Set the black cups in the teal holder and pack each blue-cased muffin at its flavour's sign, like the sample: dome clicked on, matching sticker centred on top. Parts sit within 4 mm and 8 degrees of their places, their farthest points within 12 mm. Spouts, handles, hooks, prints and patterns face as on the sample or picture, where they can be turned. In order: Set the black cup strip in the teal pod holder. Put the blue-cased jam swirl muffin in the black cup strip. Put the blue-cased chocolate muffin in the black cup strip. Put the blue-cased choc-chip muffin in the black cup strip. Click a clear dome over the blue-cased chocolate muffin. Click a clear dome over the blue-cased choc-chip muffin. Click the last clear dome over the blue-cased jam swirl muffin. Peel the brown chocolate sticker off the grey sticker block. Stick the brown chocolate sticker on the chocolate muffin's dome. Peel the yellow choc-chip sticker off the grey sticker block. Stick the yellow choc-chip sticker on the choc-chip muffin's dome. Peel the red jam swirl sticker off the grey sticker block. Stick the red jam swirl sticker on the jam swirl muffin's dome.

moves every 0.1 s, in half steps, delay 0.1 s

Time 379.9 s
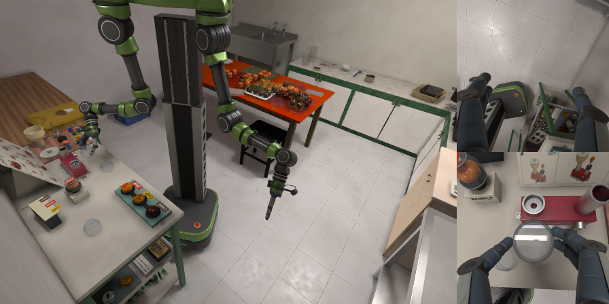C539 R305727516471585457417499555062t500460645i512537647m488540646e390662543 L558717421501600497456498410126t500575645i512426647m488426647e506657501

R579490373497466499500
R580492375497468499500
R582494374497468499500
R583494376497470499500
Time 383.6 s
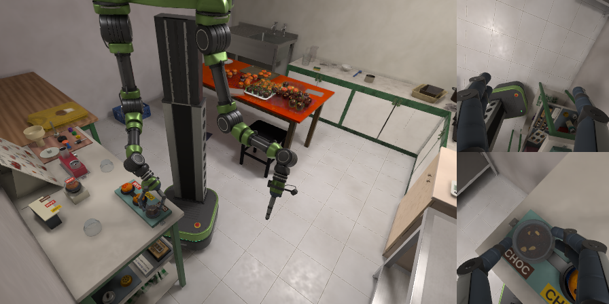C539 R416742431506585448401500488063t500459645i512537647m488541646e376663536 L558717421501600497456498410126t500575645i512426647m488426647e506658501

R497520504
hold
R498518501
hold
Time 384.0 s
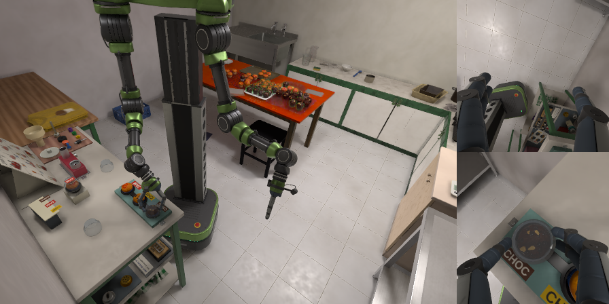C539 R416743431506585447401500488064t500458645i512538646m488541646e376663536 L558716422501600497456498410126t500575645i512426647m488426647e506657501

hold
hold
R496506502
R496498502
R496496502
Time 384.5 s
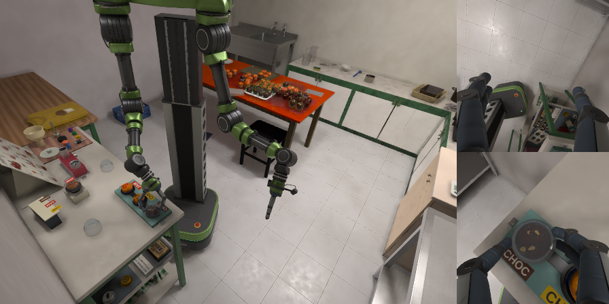C539 R416743431506585447401500488064t500458645i512538646m488541646e376663536 L558716422501600497456498410126t500575645i512426647m488426647e506657501

hold
hold
hold
hold
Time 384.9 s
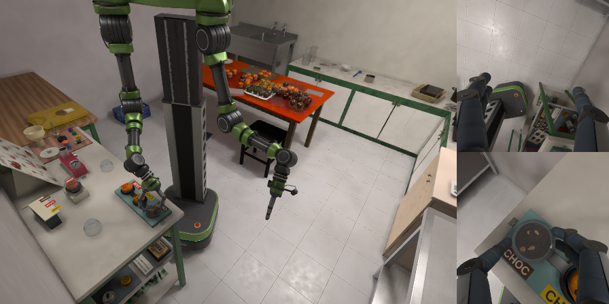C539 R416743431506585448401500488064t500458645i512537646m488541646e376663536 L558717421501600497456498410126t500575645i512426647m488426647e506658501

hold
Rt500505500i500498500m500496500
Rt500501500i500501500m500501500
Rt500499500i500502500m500502500
Rt500497500i500503500m500503500
Rt500496500i500504500m500504500
Rt500495500i500508500m500505500
Rm500503500
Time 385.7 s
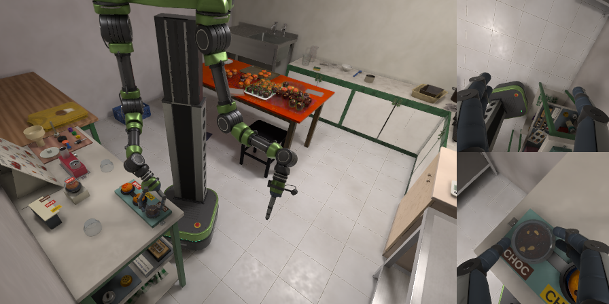C539 R416743431506585448401500488071t500455645i512541646m488545646e376663536 L558716421501600497456498410126t500575645i512426647m488426647e506658501

Rt500498500m500501500
Ri500502500
hold
R499490503
R499472503
R496450497
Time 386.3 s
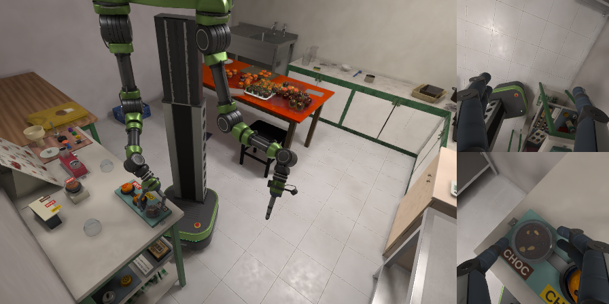C539 R416743431506585448401500488077t500452645i512546646m488547646e376663536 L558716421501600497456498410126t500575645i512426647m488426647e506658501

R489432492498504501500
R470426474497510499500
R443428454497516499500
R413442435497520499500
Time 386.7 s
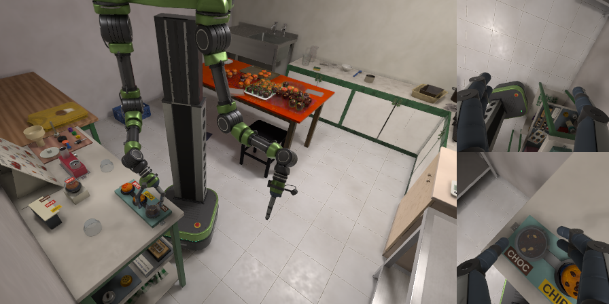C539 R415734430505585447400500490077t500452645i512546646m488547646e375664539 L558716421501600497456498410126t500575645i512426647m488426647e506658501

R391458426497522499500
R377474428496524502500
R368484437496524502500
R361492447496524502500
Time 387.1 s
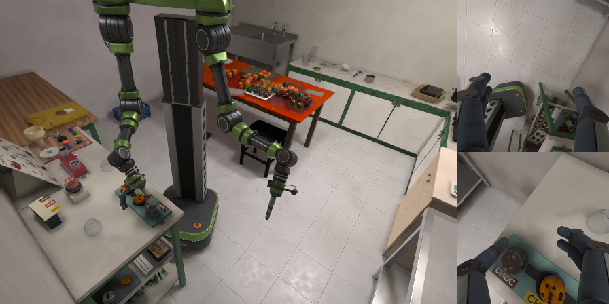C539 R402726420501584446400500500077t500452645i512546646m488547646e374663534 L558717421501600497456498410126t500575645i512426647m488426647e506658501

R356500458496524502500
R354506468496524502500
R353514480496524502500
R357526489496524502500
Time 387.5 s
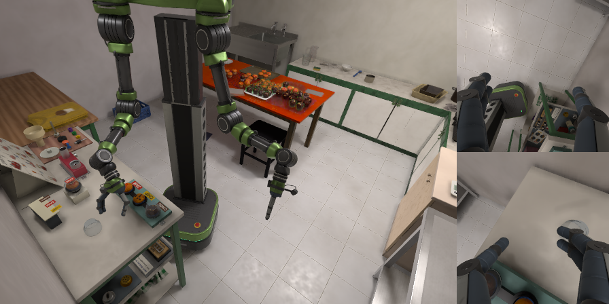C539 R378726411492583445401500514077t500452645i512546646m488547646e372662528 L558716421501600497456498410126t500575645i512426647m488426647e506658501

R368542497496524502500
R393554504498520501500
R427558506498516501500
R459546506498512501500
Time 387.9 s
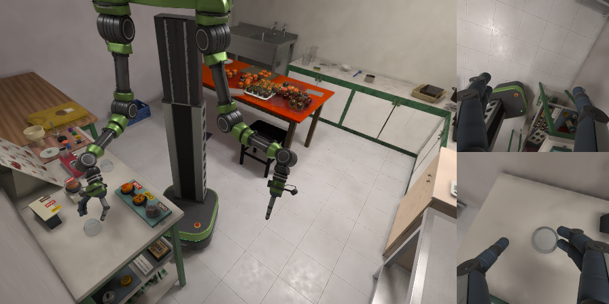C539 R356731409485582445404500526077t500452645i512546646m488547646e368662525 L558716421501600497456498410126t500575645i512426647m488426647e506658501

R482530504
hold
hold
hold
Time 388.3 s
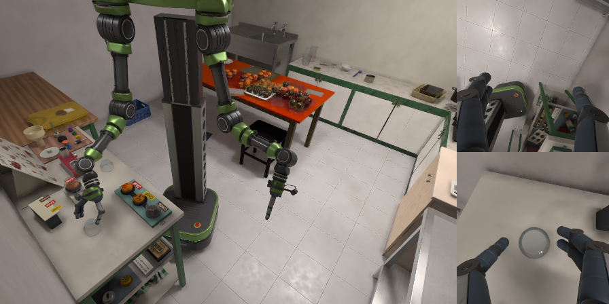C539 R351737409482582445405500531077t500452645i512546646m488547646e367661523 L558716421501600497456498410126t500575645i512426647m488426647e506658501

hold
R499514503
R499532503
R499550503
R499560503
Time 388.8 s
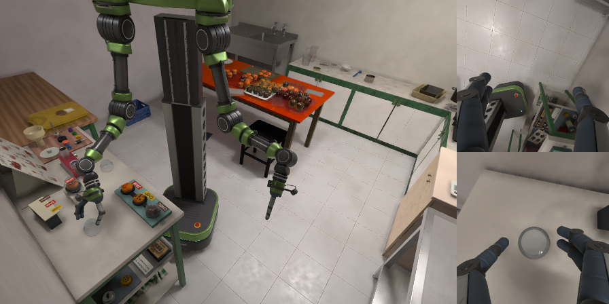C539 R351739409482582445405500531077t500452645i512546646m488547646e367661522 L558716421501600497456498410126t500575645i512426647m488426647e506658501

R499558503
R499546503
R497530504
hold
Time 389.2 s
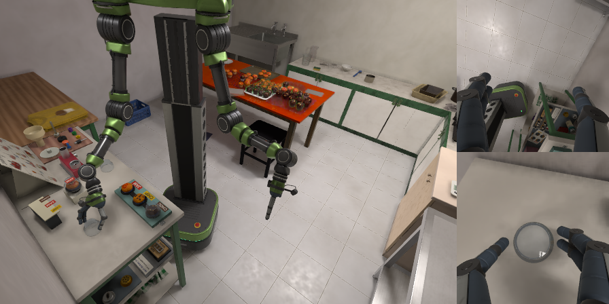C539 R351749409482582445405500531077t500452645i512546646m488547646e365659517 L558717421501600497456498410126t500575645i512426647m488426647e506658501

hold
hold
hold
Rt500505500i500496500m500495500
Rt500513500i500488500m500488500
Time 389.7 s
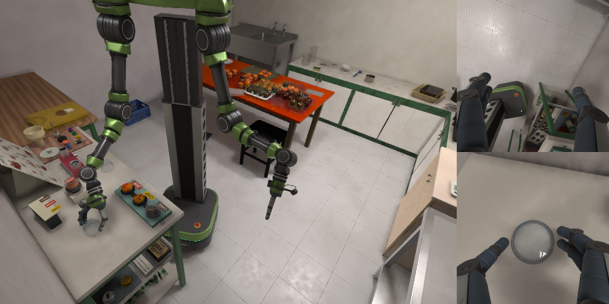C539 R351750409482582445405500531077t500452645i512546646m488547646e365659516 L558716421501600497456498410126t500575645i512426647m488426647e506658501

Ri500488500m500488500
Rt500502500i500499500m500499500
Rt500503500i500501500m500496500
Rt500506500i500499500m500494500
Ri500497500
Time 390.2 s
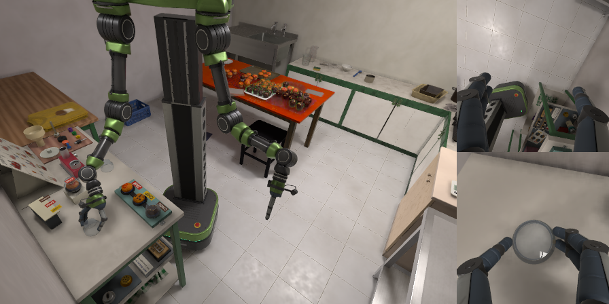C539 R351750409482582445405500531064t500459645i512539647m488542647e365659516 L558716421501600497456498410126t500575645i512426647m488426647e506658501

Rt500508499i500495499m500491499
Rt500508499i500495499m500490499
hold
Rm500490499
Ri500496500
hold
R501488502
R501470502500498500500
R506446508500494500500
